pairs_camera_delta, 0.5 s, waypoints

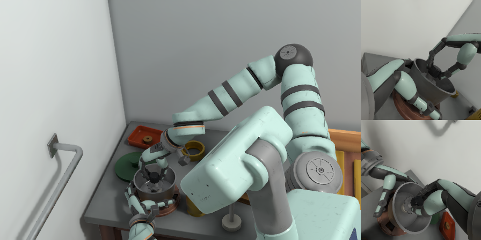R -68 149 1408, 5 78 62, -98 -7 17, 19, tips 13 23 104, 18 57 105, 3 54 105. L -70 189 1422, 57 -39 72, 82 32 -48, 81, tips 13 25 95, 18 -103 95, 3 -104 96. Base. Camera 1072, -5 -78 -62

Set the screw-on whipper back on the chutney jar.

R: position x=+1 y=+7 z=+7 rotation rx=+0.0 ry=+0.0 rz=+0.1 grip=-15 thumb thumb_x=+1 thumb_y=+15 thumb_z=-4 index index_x=-1 index_y=-11 index_z=-3 middle middle_x=+0 middle_y=-5 middle_z=-2 | L: position x=+0 y=+0 z=+0 thumb thumb_x=+0 thumb_y=-5 thumb_z=+3 index index_x=+0 index_y=+7 index_z=+5 middle middle_x=+0 middle_y=+10 middle_z=+7 | base forward=+0 left=+0 turn_left=+0.0
